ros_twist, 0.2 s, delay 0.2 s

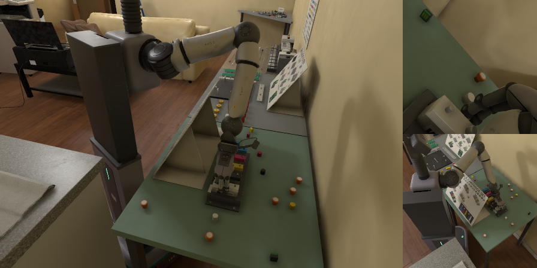R 31 -507 877, 2 -2 -100, -89 -46 -1, 17, tips 13 22 105, 21 51 106, 5 52 105, -8 36 47. Base. Camera -425 -857 1465, 58 60 -56, 73 -69 2

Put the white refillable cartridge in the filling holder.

twist: {linear: {x: 0.000, y: -0.001, z: 0.015}, angular: {x: 0.00, y: 0.00, z: 0.00}}
gripper: {position: 0.004}
thumb: {thumb_x: -0.015, thumb_y: -0.085, thumb_z: 0.020}
index: {index_x: 0.010, index_y: 0.055, index_z: 0.015}
middle: {middle_x: 0.001, middle_y: 0.031, middle_z: 0.010}
ring: {ring_x: 0.000, ring_y: 0.000, ring_z: 0.000}
cmd_vel: {linear: {x: 0.000, y: 0.000}, angular: {z: 0.00}}
